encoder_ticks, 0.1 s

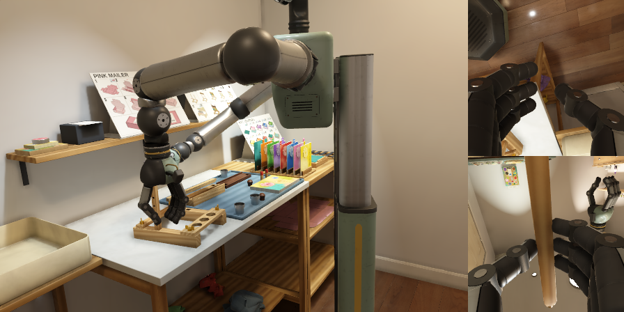R joints 57 37 -91 87 3 35 -32, 550 73 262, 9 100 -2, -100 9 0, 12, tips 0 -17 144, 23 14 146, 0 13 147, -23 13 146. L joints 124 84 -131 120 -82 -1 -10, 379 445 235, 0 -1 -100, 71 71 -1, 18, tips 0 19 145, 23 -18 147, 0 -17 146, -23 -18 147. Torso joints 856. Base. Camera 48 1250 560, 18 -96 -21, -98 -17 -6
2691,2466,1013,3041,2086,2444,1682,12,0,-17,144,23,14,146,0,13,147,-23,13,146,3461,3008,554,3416,1117,2040,1932,18,0,19,145,23,-18,147,0,-17,146,-23,-18,147,856,0,0,2048

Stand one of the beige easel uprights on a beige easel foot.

2691,2467,1013,3043,2086,2444,1681,0,0,-12,142,23,11,146,0,10,146,-23,10,145,3461,3008,554,3416,1117,2040,1932,18,0,18,145,23,-18,147,0,-17,146,-23,-18,147,856,0,0,2048
